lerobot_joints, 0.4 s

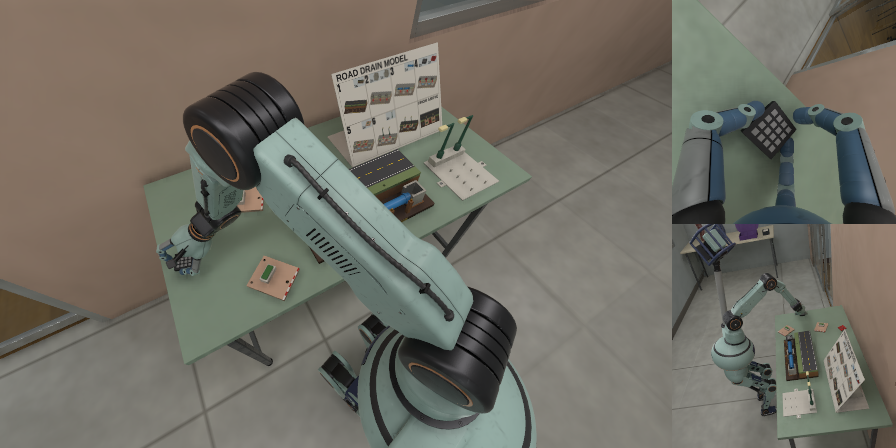R joints -12 44 98 -82 -29 101, 559 257 29, 35 60 -72, 93 -13 34, 43, tips 0 -34 146, 17 10 142, -27 21 146. Torso joints 220. Base. Camera 27 162 704, 40 -37 -84, -68 -73 0
{"j1.pos": -11.7, "j2.pos": 44.5, "j3.pos": 98.3, "j4.pos": -82.2, "j5.pos": -29.5, "j6.pos": 101.1, "grip.pos": 30, "thumb_x.pos": 0.0, "thumb_y.pos": -33.7, "thumb_z.pos": 145.9, "index_x.pos": 17.4, "index_y.pos": 10.4, "index_z.pos": 142.1, "middle_x.pos": -27.0, "middle_y.pos": 20.7, "middle_z.pos": 145.8, "t1.pos": 219.7, "forward.pos": 0.0, "left.pos": 0.0, "turn_left.pos": 0.0}

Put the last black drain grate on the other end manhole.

{"j1.pos": -11.7, "j2.pos": 42.6, "j3.pos": 99.7, "j4.pos": -82.0, "j5.pos": -29.0, "j6.pos": 101.9, "grip.pos": 19, "thumb_x.pos": 0.0, "thumb_y.pos": -22.7, "thumb_z.pos": 142.9, "index_x.pos": 16.3, "index_y.pos": 9.8, "index_z.pos": 141.7, "middle_x.pos": -17.9, "middle_y.pos": 6.2, "middle_z.pos": 142.5, "t1.pos": 219.7, "forward.pos": -0.1, "left.pos": -0.1, "turn_left.pos": 0.0}
